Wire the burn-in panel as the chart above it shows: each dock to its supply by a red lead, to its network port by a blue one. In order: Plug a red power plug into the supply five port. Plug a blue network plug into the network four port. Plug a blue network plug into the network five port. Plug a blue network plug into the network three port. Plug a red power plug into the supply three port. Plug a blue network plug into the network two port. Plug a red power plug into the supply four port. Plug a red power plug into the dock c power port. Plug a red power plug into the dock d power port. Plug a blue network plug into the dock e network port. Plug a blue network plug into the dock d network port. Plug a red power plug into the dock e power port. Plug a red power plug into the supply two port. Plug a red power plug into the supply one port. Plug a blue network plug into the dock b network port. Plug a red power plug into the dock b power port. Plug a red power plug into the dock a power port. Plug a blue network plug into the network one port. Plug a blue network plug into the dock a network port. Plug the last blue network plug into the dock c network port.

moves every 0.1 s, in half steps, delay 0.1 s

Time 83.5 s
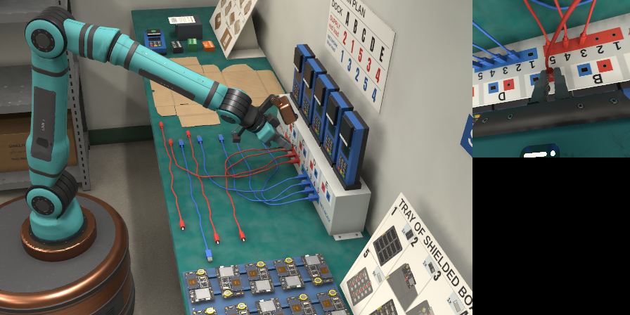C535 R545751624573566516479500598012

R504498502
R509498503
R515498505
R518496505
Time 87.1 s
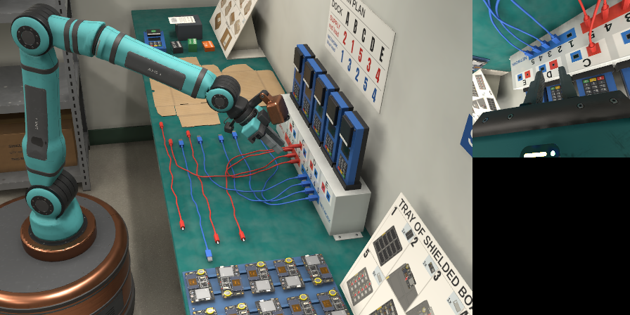C535 R536741603573567483523499597027

R455508417499546498500
R455508417498546501500
R456508419498546501500
R456508419498546501500
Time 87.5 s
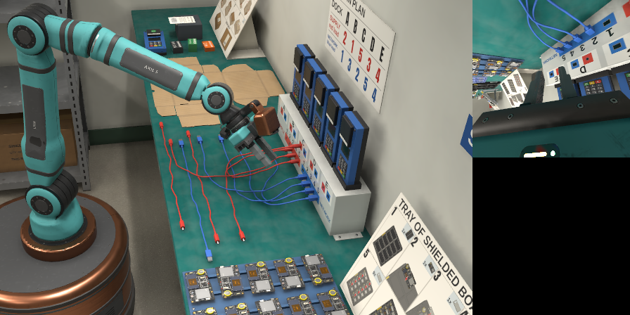C535 R528742588565566464549499587027

R454510420498546501500
R454510420498546501500
R457514423498544501500
R459522427498544501500
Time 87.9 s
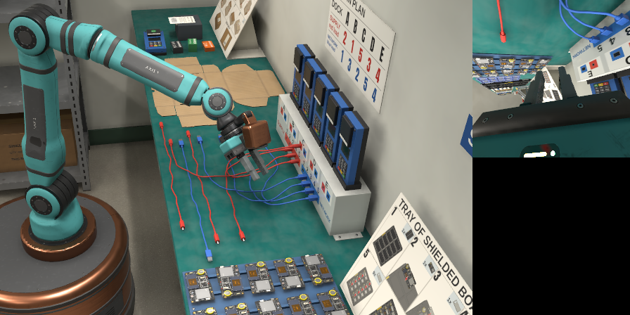C535 R521744573552567447572500570027

R460534433500542500500
R464548442500542500500
R469558449498540501500
R473566455499538503500
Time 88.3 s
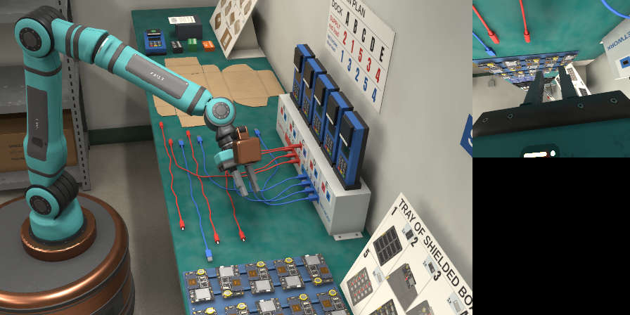C535 R514750560537567435587499548027

R477562462499534503500
R480550473500526500500
R486532483500518500500
R490514492
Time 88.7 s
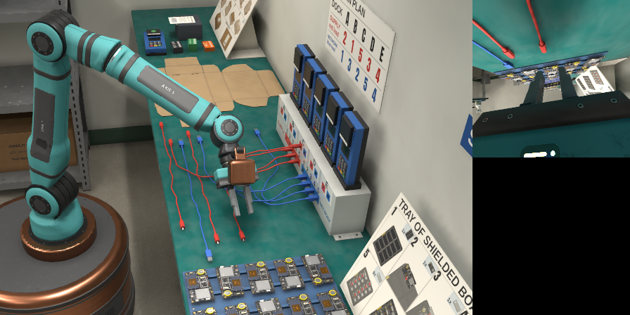C535 R510762553522567429596500529027

hold
hold
hold
R499510498
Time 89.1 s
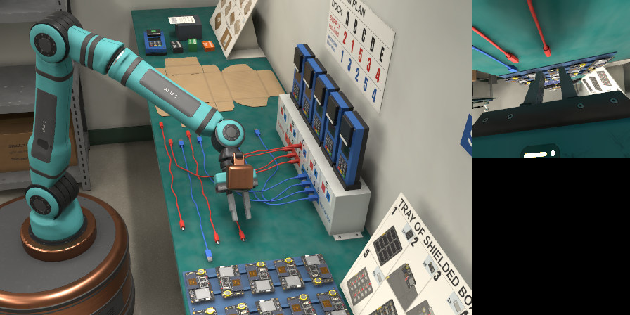C535 R509764552519567428597500525027

R499524496500502500500
R499540491500504500500
R501546490
R500542493500504500500
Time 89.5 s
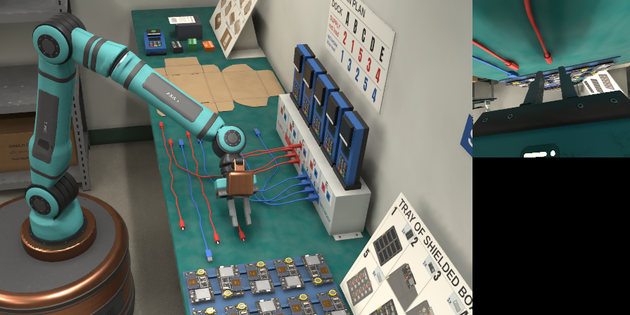C535 R509769550517567428597500523027

R499534496
R497520499
hold
hold
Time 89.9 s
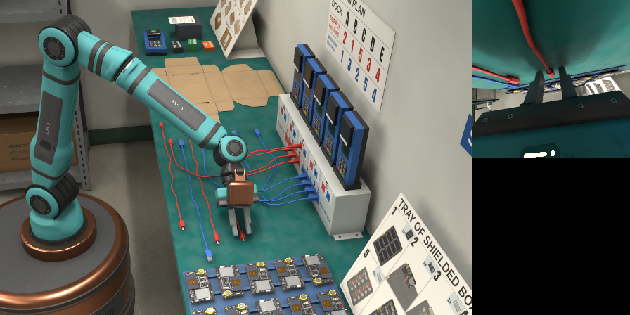C535 R509775550516567428598500522027

hold
R498496501499500498474
hold
hold
hold
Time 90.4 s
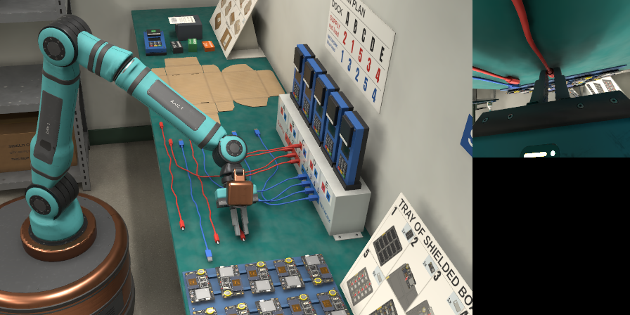C535 R509775550517567427598500522012

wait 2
R498480504500494500500
R499462510500488500500
R502438518500478500500
R509428528500468500500
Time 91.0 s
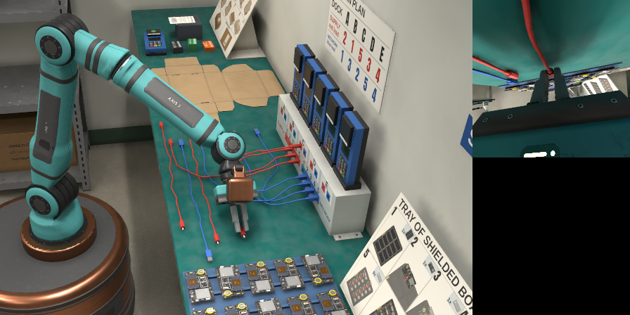C535 R509771550520567428596500527012

R518426534500462500500
R525432538500458500500
R531438540499456498500
R531440540499456498500
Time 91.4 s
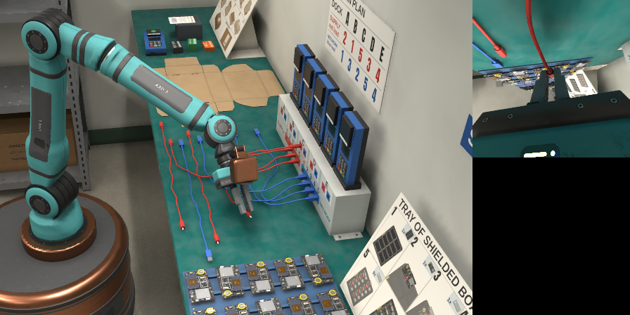C535 R513759556536567435587501549012

R529438541501456497500
R530438542502456499500
R533442543502456499500
R534448545500456500500
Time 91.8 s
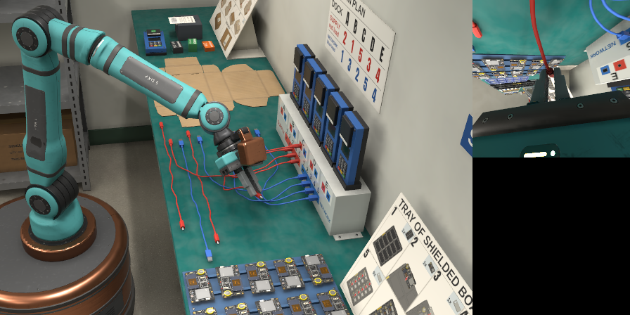C535 R519748564553567447571500571012

R535460546500456500500
R539468551502454499500
R542480556501454497500
R544490560501456497500
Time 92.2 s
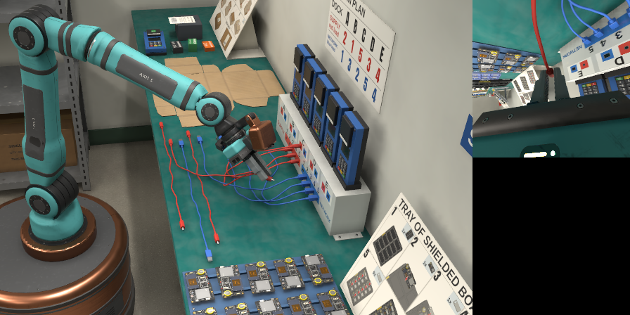C535 R526741572565567464548500588012

R545498561502456499500
R546500563502456499500
R549506564502456499500
R548514566502456499500
